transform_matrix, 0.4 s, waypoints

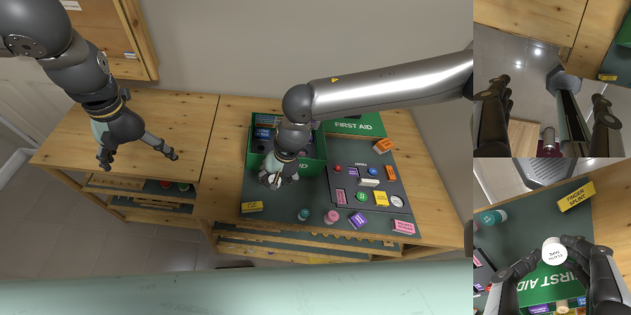R 427 -141 957, 1 0 -100, 36 93 0, 37, tips 0 -24 145, 23 21 145, 0 30 147, -23 21 146. L 408 212 1141, 0 0 -100, 0 -100 0, 126, tips 0 76 145, 23 -74 147, 0 -74 147, -23 -74 147. Base. Camera 126 -1 1552, 55 -3 -83, -4 -100 0
right matrix: -0.934 0.357 0.013 0.427 0.357 0.934 -0.002 -0.141 -0.013 0.003 -1.000 0.957; gripper: 0.037; thumb: 0.000 -0.024 0.145; index: 0.023 0.021 0.145; middle: 0.000 0.030 0.147; ring: -0.023 0.021 0.146
left matrix: 1.000 0.001 -0.003 0.408 0.001 -1.000 -0.003 0.212 -0.003 0.003 -1.000 1.141; gripper: 0.126; thumb: 0.000 0.076 0.145; index: 0.023 -0.074 0.147; middle: 0.000 -0.074 0.147; ring: -0.023 -0.074 0.147
base: 0.000 0.000 0.000

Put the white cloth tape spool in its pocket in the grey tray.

right matrix: -0.736 0.678 0.003 0.411 0.677 0.736 -0.008 -0.262 -0.007 -0.003 -1.000 0.956; gripper: 0.022; thumb: 0.000 -0.018 0.143; index: 0.023 0.022 0.145; middle: 0.000 0.018 0.144
left matrix: 1.000 0.001 -0.003 0.408 0.001 -1.000 -0.001 0.210 -0.003 0.001 -1.000 1.142
